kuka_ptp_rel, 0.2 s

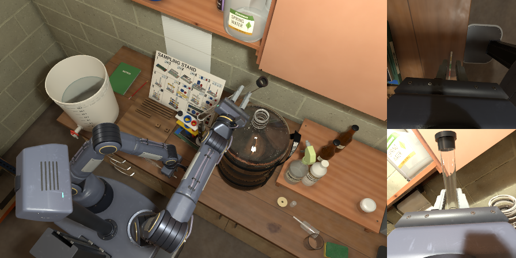R joints -40 1 -38 95 4 -10 6, 600 -292 596, 100 0 6, 4 -87 -49, 27. L joints -55 56 -15 100 -2 39 -45, 353 -100 81, 0 -1 -100, -100 4 0, 21. Torso joints 581. Base. Camera 8 -456 1448, 39 25 -89, 51 -86 -2

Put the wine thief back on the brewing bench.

R: GRIP(0.0)
L: PTP_REL {A1 -0.13, A2 1.64, A3 -0.01, A4 -0.17, A5 -0.18, A6 -1.21, A7 0.57}
L: GRIP(17.5)
